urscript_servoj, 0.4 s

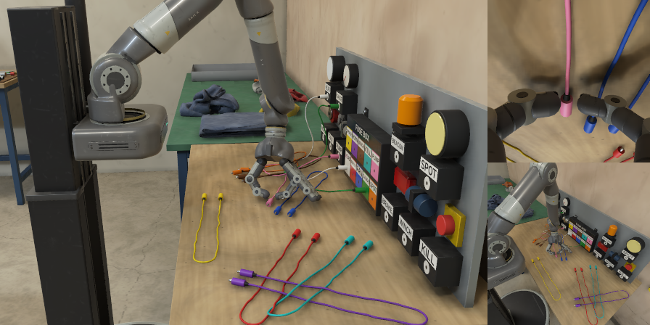R joints -8 44 14 119 -57 44 72, 457 70 13, -8 -32 -94, 92 -38 5, 16, tips 0 -21 157, 30 125 157, 0 19 160, -30 125 157. Torso joints 797. Base. Camera 294 -1254 573, 6 95 -32, 100 -7 -1
servoj([-0.1349, 0.7727, 0.2529, 2.0835, -0.9913, 0.7720, 1.2510])
rq_move(228)
set_thumb([0.000, -0.021, 0.157])
set_index([0.030, 0.125, 0.157])
set_middle([0.000, 0.019, 0.160])
set_ring([-0.030, 0.125, 0.157])
set_torso([0.797])
set_base([0.000, 0.000, 0.0000])

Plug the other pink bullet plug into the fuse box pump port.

servoj([-0.1435, 0.7951, 0.2381, 2.0793, -0.9988, 0.7426, 1.2757])
set_thumb([0.000, -0.020, 0.158])
set_middle([0.000, 0.020, 0.160])
set_base([0.000, 0.000, 0.0005])
